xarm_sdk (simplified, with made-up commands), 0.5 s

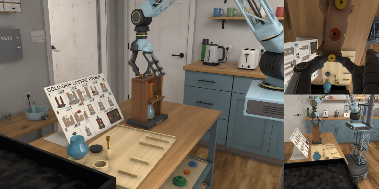R 703 88 1101, -1 1 -100, -100 3 1, 23, tips 0 -24 176, 30 111 168, 0 23 178, -30 105 171. Camera 105 1268 1358, 43 -86 -28, -89 -45 1
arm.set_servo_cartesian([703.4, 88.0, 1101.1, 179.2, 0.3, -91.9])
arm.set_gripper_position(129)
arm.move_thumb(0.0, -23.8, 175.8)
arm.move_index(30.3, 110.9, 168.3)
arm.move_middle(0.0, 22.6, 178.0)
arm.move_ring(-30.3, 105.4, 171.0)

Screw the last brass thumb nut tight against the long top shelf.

arm.set_servo_cartesian([704.5, 88.8, 1101.1, 179.1, 0.3, -67.4])
arm.set_gripper_position(158)
arm.move_thumb(0.0, -27.9, 175.8)
arm.move_index(30.3, 111.8, 168.2)
arm.move_middle(0.0, 26.5, 177.7)
arm.move_ring(-30.3, 104.7, 170.7)
